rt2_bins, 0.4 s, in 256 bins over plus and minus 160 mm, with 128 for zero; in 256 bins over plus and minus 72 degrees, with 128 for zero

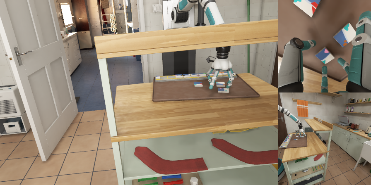R 685 147 47, 0 0 -100, 38 93 -1, 85, tips 0 -51 146, 113 -37 129, 30 41 147, -29 41 147, -113 -36 129. Base. Camera 1837 -216 496, -92 -8 -38, -5 99 -9

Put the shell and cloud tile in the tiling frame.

0 141 139 123 128 128 136 118 128 128 128 128 128 128 128 128 128 128 128 128 128 128 128 128 128 128
